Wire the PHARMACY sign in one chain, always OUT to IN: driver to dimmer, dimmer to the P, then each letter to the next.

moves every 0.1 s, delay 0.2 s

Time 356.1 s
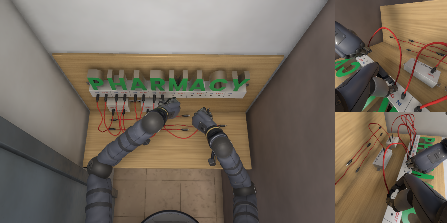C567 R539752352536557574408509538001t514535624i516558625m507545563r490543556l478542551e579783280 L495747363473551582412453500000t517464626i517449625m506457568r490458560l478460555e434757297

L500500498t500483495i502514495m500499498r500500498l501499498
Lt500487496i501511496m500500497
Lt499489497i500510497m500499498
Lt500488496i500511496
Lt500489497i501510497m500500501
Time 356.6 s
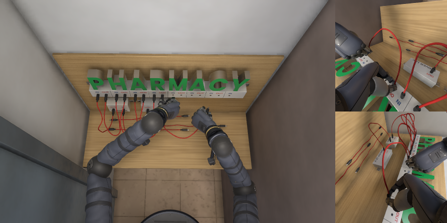C567 R539752352536557574408509538001t514535624i516558625m507545563r490543556l478542551e579783280 L495747362473551582412453500000t516463626i517447626m506456565r490458559l479459553e434757297

hold
Lt500488496i501512496
Lt500489497i501510497r500500501l500500501e506506499
Li501510497e519517497
L501500499e529523495
Lt501487496i502511496e534523493
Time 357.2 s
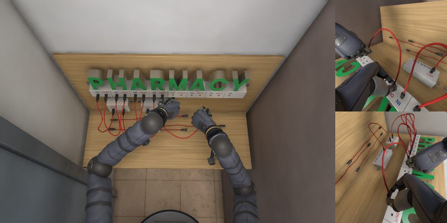C567 R539752352536557574408509538001t514535624i516558625m507545563r490543556l478542551e579783280 L495747362474551582412453501000t515463626i516447626m506456566r490458559l478459553e438760297

Lt501486496i502512496m500500499r500500499l501500499e536521491
Lt501485495i502513495r500499498e538518490
Lt501484495i502515495m500499498l500499498e539515489
L501500499500500500500t501483494i503516494m500499498r500499498e537512489
Lm500499498r500499498e524506493
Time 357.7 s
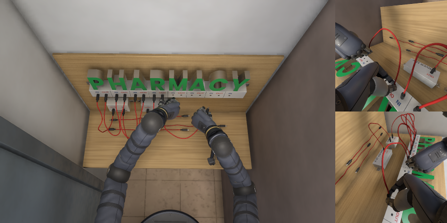C567 R539752352536557574408509538001t514535624i516558625m507545563r490543556l478542551e579783280 L495747362474551582411454501000t515462626i516447626m506456565r490458558l479459553e457771292

L500500499l500500499
Li502517494
hold
Li502516494m500500499
Lt502490497i501508497m500500501
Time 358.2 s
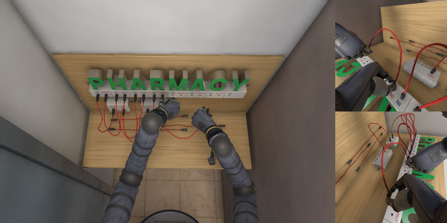C567 R539752352536557574408509538001t514535624i516558625m507545563r490543556l478542551e579783280 L495747362474551582411454501000t514461625i516448626m506455563r490457556l478458551e463772290

Lm500501502r500501501l501501501
L498500500t504494498i501504498m500501503r500501502
L499500499500500501500t504502500i499494501m500501505r500503503l500500503e495499502
Rt500508498 L499499499t504510500i498486501m500501508r500501505l501501506e491497503
Lt503510500i497480502m500501508r500501504l500502506e491497503
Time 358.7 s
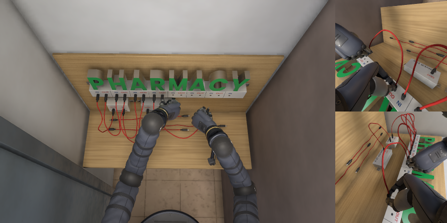C567 R539752352536557574408509538001t514535624i516558625m507545563r490543556l478542551e579783280 L496747362474551582412453501000t511460625i517452625m506456565r490458557l478459552e462772291

R496499500500499502500 L502494496i499486500m500500506r500502504e492494505
R492498499501497505500 L506489491m500500502r500502503l500501503e492491507
R486496499501495508500e497503498 L505484480500499499500i500499499r500501503e486488508
R481495499501493511500e502501498 L502481469e480486509
R477494498502492513500e501503497 L496472474501497496500r500499501e476477512
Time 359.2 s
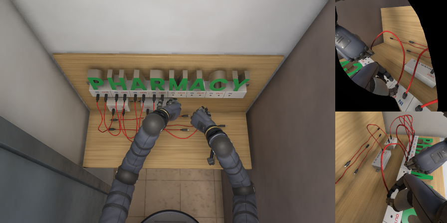C567 R536752352531558575406504535001t513535624i516557625m507545563r490543556l478542551e578784280 L497743359473551582412453500010t515470625i516435626m506457574r490461564l478461559e457768294

R476495498502491514500e500505496 L490460491501494493500r500499501e474464515
R475495499502491514500e502504496 L485453501501491490500e473457515
R476495500502491514500e500505496 L484453502502490488500e472457511
R476495499502490514500e499506495 L483459498502489487500e472464506
R475495499503490514500e502504495 L481466494502489487500e474472502
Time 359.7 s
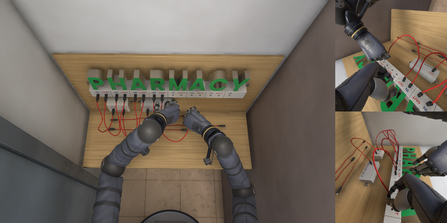C567 R523749352505560580404480520001t513535624i516557625m507545563r490543556l478542551e578786278 L493724351471552580407464490010t515471625i515435625m506457574r490460566l478461560e443750300

R477496499502492513500e501504496 L483477496502490488500e476482499
R481497501502493511500t502509497e495506496 L486488503502492491500e482491498
R486498502501494508500i501493498e495504497 L490494506501494494500
R491499502501496506500e501501499 L493497505501496496500
R495499500e503500500 L496498503501498498500
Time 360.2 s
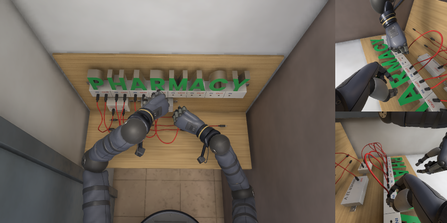C567 R510746352479555581409458504001t513535624i516557625m507545563r490543556l478542551e577788276 L484711351468556576405484472010t515471625i515435625m506457574r490460566l478461560e432741301

Rt502508498
hold
R500500500
hold
Le508504501
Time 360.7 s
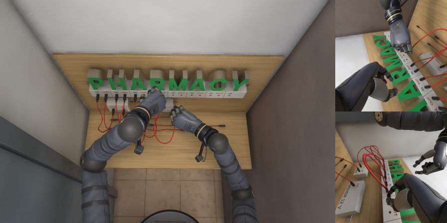C567 R508746352474554580411455502001t513536624i516558625m507545563r490543556l478542551e578788276 L482710352468556576406487470010t515471625i515435625m506457574r490460566l478461560e432741300

Le516511501
Le522514501
L501500499500500500500e521511501
Le513505501
hold
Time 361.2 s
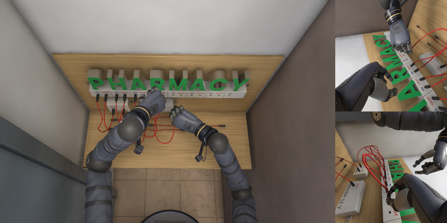C567 R508746352475554580411455502001t513536624i516558625m507545563r490543556l478542551e578788276 L482710352468556576406487470010t515471625i515435625m506457574r490460566l478461560e440746301

hold
R498500504500499501500 L497499501500500499500
R496500508500498502500 L495499503500499498500e491499499
R495501513501498503500 L494499505501498497500e488496499
R494502516501498504500e501495504 L494499505501497497500e489498499
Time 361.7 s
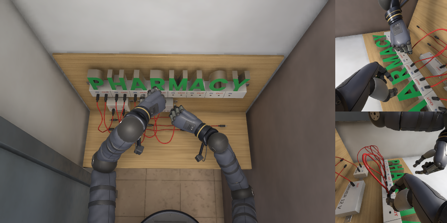C567 R507746353473553580411454501001t513536624i516558625m507545563r490543556l478542551e577788277 L482710352468557576406488469010t515471625i515435625m506457574r490460566l478461560e440746301

R496502516e503493505 L496499503e494499500
R499502514
R500501508
hold
R500500500
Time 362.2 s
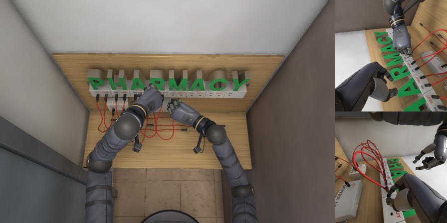C567 R505747361469552580413450499001t513536624i516558625m507545563r490543556l478542551e577785279 L480710354468557575406491467010t515471625i515435625m506457574r490460566l478461560e437745301

hold
hold
R501499501499501500500t502509497i502491497
R501498502498502500500t502510497i502490497
R501498502498503500500t502511497i502489497
R500499502499503500500l500500499
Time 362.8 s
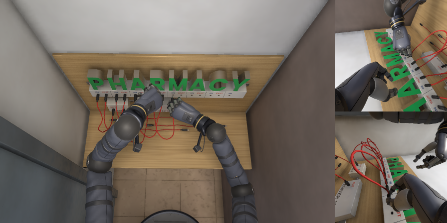C567 R505747361470553580413450500001t513536624i516558625m507545563r490543556l478542551e577785279 L480710354468557575406491467010t515471625i515435625m506457574r490460566l478461560e437745301

R500499503i501489496
R501500504
R501500505
R501500505e506495503
Rt502514495i502488496
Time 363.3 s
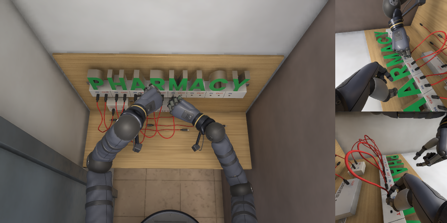C567 R506747363472554580413450504000t513536624i516557625m507545563r490543556l478542551e576784280 L480710353468557575406491467010t515471625i515435625m506457574r490460566l478461560e437745301

Rt502516494i503486495
Rt502519493i503483493
Rt502520492i503480492
Rt502522491i503478490
Rt503523490i504477490
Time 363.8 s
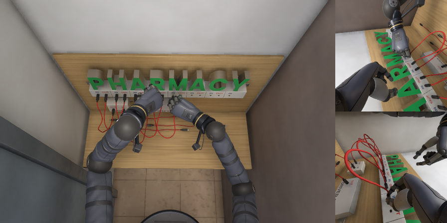C567 R506746363472554580413450503000t514536624i517557625m507545563r490543556l478542551e578783280 L480710353468557575406491467010t515471625i515435625m506457574r490460566l478461560e437745301

hold
hold
hold
hold
hold
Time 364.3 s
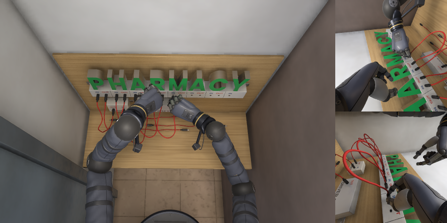C567 R506746364473554580413450504000t514537623i519557626m507545563r490543556l478542551e578783280 L480710353468557575406491467010t515471625i515435625m506457574r490460566l478461560e437745301

R500502503
R500502504
R500502506
R500502507t505521491
R500503507
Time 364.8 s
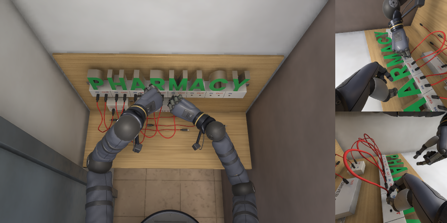C567 R506746364472553580413450503000t513538623i519557626m507545563r490543556l478542551e578783280 L480709353468557576406491467010t515471625i515435625m506457574r490460566l478461560e437745301

R500503508
hold
hold
hold
R500502504t501511496i500488495
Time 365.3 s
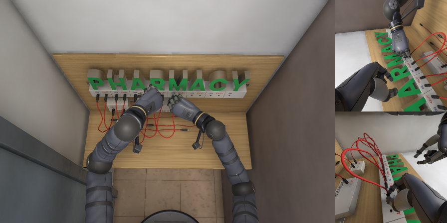C567 R506746364472554580413450503000t515537623i519557626m507545563r490543556l478542551e578783281 L480709353468557576406491467010t515471625i515435625m506457574r490460566l478461560e437745301

R500501502t499500500i500499500
R499501502t500499500i500501500
R499501501t500498500i500503500
R499502497501500500500t500497500i500503500
R499502493503500500500
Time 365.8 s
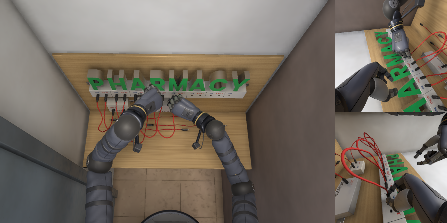C567 R506747365473554580413450504002t515535624i519560626m507545563r490543556l478542551e578783281 L480710354468557575406491467010t515471625i515435625m506457574r490460566l478461560e437745301

R498501491503500500500t501498500
R499501492503500500500i499501499m500499505r500499502l500499501
Ri498501499m500500506r500498506l501498505
R500501499t500499501m500500506r500498506l500499504
Ri498501500m500500506r500499503l501498504
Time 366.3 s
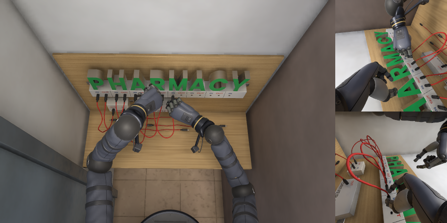C567 R505747361473550582413450501006t515532624i518562625m507544567r490542558l478541552e578786278 L480710354468557575406491467010t515471625i515435625m506457574r490460566l478461560e437745301

Rm500500502r500498504l501499504
Rt500504500i499498500m499499504r500499505l501499505
Rt500506500i500496500
R499499499
Rt500505500i500496500
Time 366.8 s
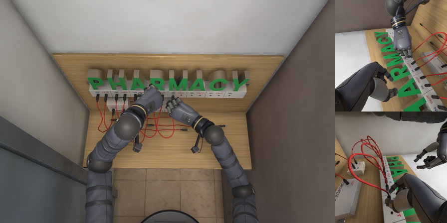C567 R505747361473550582413450501003t515534624i516561625m506543573r490540565l479539559e578786278 L480710354468557575406491467010t515471625i515435625m506457574r490460566l478461560e437745301

Rt500499500i500496501
Ri500496500
Ri501495500
R501499501t500504499i501496499
R502499503t500509498i501493498m500500499r500500499l500500499
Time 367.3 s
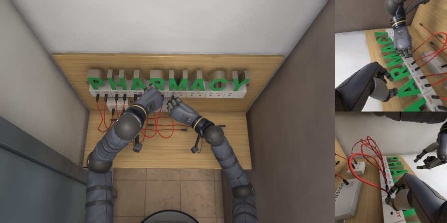C567 R505747361473550582413450501000t515534625i516556626m506543574r490540566l479539560e578786278 L480710354468557575406491467010t515471625i515435625m506457574r490460566l478461560e437745301

R502499504t500510497i501493497m501500497r500500497l501500497
R502500506
R502501507m500500497r500500497
R502502508t499508498m500500497r500500497l500500497
R502502508i501492498m500500497
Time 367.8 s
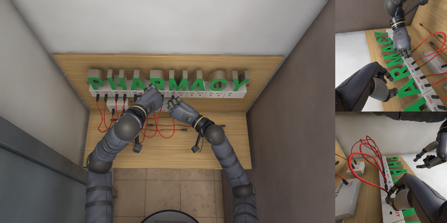C567 R505746362472550582413450501000t516537624i517555625m507543571r490540563l479539557e578785279 L480709353468557576406491467010t515471625i515435625m506457574r490460566l478461560e437745301

Rr500501498l500501498
hold
Ri501493497l500501500
hold
R501503509
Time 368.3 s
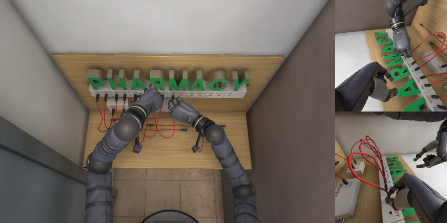C567 R505746362472550582413450501000t517536625i517554626m507543568r490541560l479540555e579785279 L480709353468557576406491467010t515471625i515435625m506457574r490460566l478461560e437745301

R501503510
R501502511
R502503512
R502503513
R502503511500500500500
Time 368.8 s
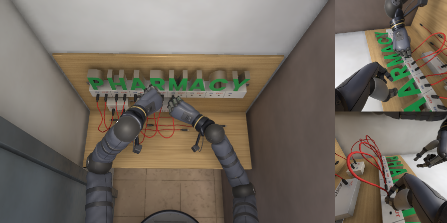C567 R505746363472550582413450501000t517536625i517554625m507543568r490541560l478540555e578784279 L480709353468557576406491467010t515471625i515435625m506457574r490460566l478461560e437745301

hold
hold
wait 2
R501503507
R500502504
R500501502t499509497
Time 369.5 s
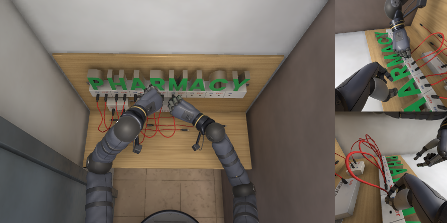C567 R505746363472550582413450500000t517536625i517554625m507543568r490541560l478540555e579784279 L480709353468557576406491467010t515471625i515435625m506457574r490460566l478461560e437745301

R500500500m500501500
R499499499
R499499499
Rt500510497i501492497m500500499r500501499l500500499
Rt500511497i501491497m500500498r500501498
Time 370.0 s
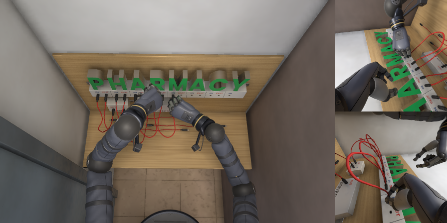C567 R505746363472550582413450501000t516536625i516554625m507544568r490541560l478540555e579784279 L480710354468557575406491467010t515471625i515435625m506457574r490460566l478461560e437745301

Rt500510497i501492498m500500497l500501498
Rt500507498i501496499r500501498
R500499499t500505499i501497499m500500499r500500499
Rt500502499i500499499m500500501r500500501l500499501
Rt500499500i500501500l500499501
Rt500498500i499502500r500500501
Rt500497500i499503500
Rt500496500i499505500
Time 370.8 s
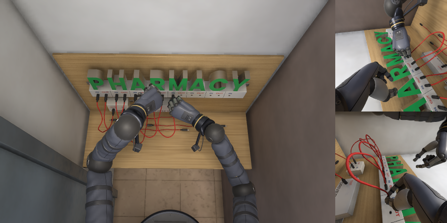C567 R505746362472550582413450501001t516534625i516555625m507544566r490542559l478540554e579784279 L480710354468557575406491467010t515471625i515435625m506457574r490460566l478461560e437745301

Rt499490499i499512500m500500502r500499503l501499502
Rt499492499i499512500m500501504r500499505l501499504
hold
Rm500500502r500499503l500500504
Rm499500502r500500502l500500502
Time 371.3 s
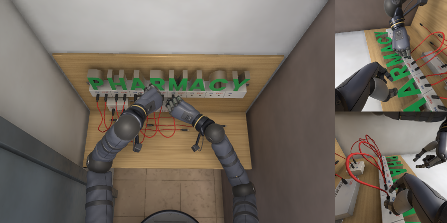C567 R505746362472550582413450501017t515525624i515567625m507545570r490541563l479539557e579784279 L480710354468557575406491467010t515471625i515435625m506457574r490460566l478461560e437745301

R500499500
R501497499t500501500m500500502r500500501
R504492493m500500502
R507488486
R509490474500503500500m500500501
R509496467499506499500m500499501
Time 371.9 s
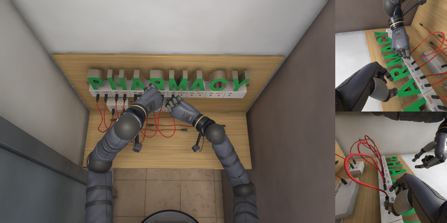C567 R506744360472550582413450501017t515525624i515569625m506545572r490540566l478539559e580784279 L480710354468557575406491467010t515471625i515435625m506457574r490460566l478461560e437745301

R512507478497511499500e497515487
R516518495496516498500m500499501
R518524504496518498500
R519525505496518497500l500500501
R521525502496518496500
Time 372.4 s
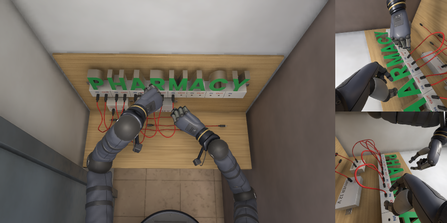C567 R514747351489554584414452520016t516525624i515569625m506543574r490540566l478539559e579791272 L480710353468557575406491467010t515471625i515435625m506457574r490460566l478461560e437745301

R522525499496519496500
R522525497496519496500e501509488 L500500499
R521525497496518496500e505506491
R523525498496518496500e501507490
R523527499495518495500
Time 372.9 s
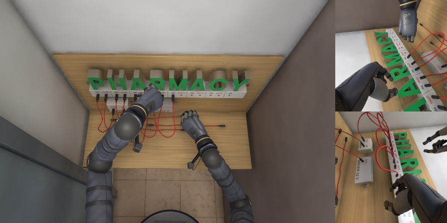C567 R527761351521559578424460551016t515525624i515569625m506543574r490540566l478539560e578797265 L480710353468557575406491467010t515471625i515435625m506457574r490460566l478461560e437745301

R522528501495518495500
R522530504495518495500
R522531506495517495500e502501497
R522532508495517495500e506498501
R524532510496518496500e499500501
